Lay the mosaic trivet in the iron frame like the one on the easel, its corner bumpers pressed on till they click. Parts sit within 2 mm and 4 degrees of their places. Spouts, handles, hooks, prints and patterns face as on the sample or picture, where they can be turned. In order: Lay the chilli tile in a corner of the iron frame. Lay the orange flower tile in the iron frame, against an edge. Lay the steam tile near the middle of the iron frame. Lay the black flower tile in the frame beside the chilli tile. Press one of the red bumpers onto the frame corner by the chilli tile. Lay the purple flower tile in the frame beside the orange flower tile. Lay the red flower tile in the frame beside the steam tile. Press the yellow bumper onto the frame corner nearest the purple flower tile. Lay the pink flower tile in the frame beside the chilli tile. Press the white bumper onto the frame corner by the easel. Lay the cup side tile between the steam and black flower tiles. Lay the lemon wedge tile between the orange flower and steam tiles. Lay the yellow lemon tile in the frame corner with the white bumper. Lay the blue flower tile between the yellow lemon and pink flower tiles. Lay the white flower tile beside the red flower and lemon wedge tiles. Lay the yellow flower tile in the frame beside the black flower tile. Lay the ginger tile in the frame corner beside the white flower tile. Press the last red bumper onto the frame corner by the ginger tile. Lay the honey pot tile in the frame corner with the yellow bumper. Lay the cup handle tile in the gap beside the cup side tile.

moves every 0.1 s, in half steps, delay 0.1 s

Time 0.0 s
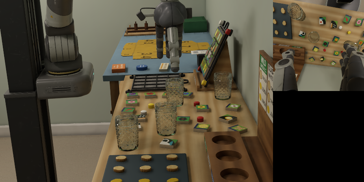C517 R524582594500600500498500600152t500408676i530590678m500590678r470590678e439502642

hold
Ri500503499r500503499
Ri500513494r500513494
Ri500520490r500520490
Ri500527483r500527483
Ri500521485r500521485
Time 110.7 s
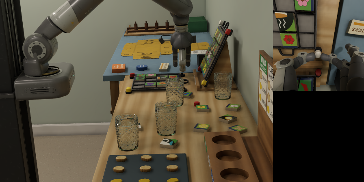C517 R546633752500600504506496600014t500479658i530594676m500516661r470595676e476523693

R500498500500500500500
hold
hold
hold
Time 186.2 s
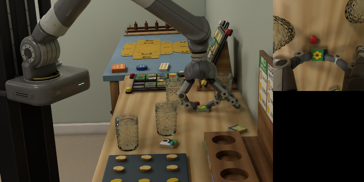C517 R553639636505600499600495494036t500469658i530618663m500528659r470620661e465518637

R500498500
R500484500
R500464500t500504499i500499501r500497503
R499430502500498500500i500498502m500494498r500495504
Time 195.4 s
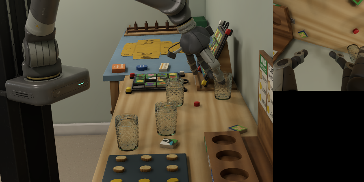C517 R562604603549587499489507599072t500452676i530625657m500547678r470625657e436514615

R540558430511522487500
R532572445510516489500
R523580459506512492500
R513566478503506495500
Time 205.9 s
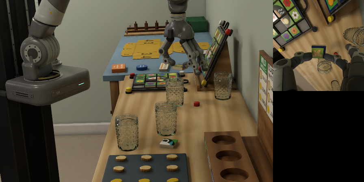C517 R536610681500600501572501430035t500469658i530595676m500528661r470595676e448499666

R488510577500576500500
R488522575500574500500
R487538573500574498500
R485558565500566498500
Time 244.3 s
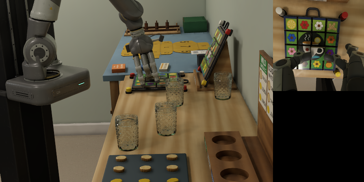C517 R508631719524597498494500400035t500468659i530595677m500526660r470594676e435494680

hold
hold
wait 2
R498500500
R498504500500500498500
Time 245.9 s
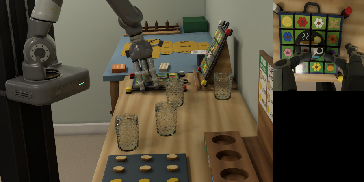C517 R508634719525597499494500400035t500467659i530595677m500526660r470594676e437494681

Rt500496500m500504500
Rt500495500m500505500
Rt500495501i500514492m500507500r500513493
Rt500496501i500521487r500522488
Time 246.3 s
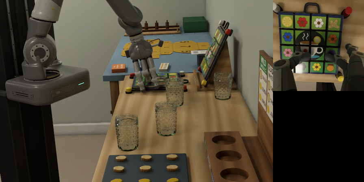C517 R508634719525597499494500400044t500463659i530598675m500531660r470597674e436494681

Ri500521486
Ri500515489r500512492
R500498500i500510492r500510492
R500488500i500506495r500509493
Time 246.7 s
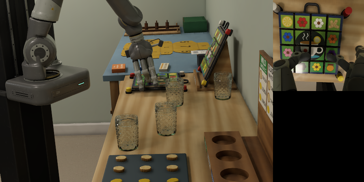C517 R508634719525597499494500400049t500462659i530621660m500535660r470618662e436494681

R500470500i500504497
R498442500498500500500t500502499
R500420500499500502500t500502498
R500408502499500506500
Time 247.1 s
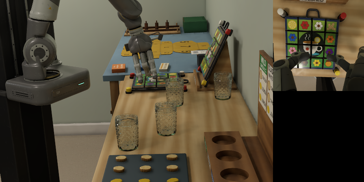C517 R508622719525597498494500400049t500462659i530625657m500535660r470624657e428492679

R502406500499500513500
R504414499497502521500
R504430501495502528500
R505458503497500528500
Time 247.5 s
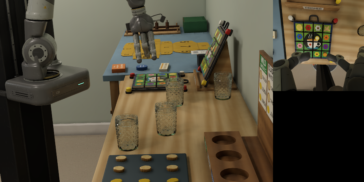C517 R508604719511599496493497400048t500463658i530625657m500535660r470624657e424491678

R504484501498500523500
R502496500498500515500
hold
hold
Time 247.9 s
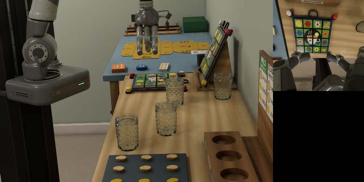C517 R508602719500600495494495400048t500463658i530625657m500535660r470624657e430492678

hold
hold
hold
hold
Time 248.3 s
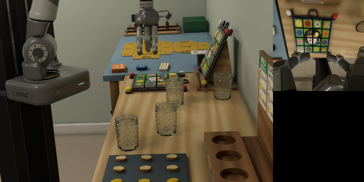C517 R508602719500600494494494400048t500463658i530625657m500535660r470624657e430492678

hold
hold
hold
hold
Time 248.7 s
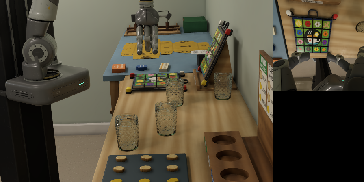C517 R508602719500600494494494400048t500463658i530625657m500535660r470624657e430492678

done
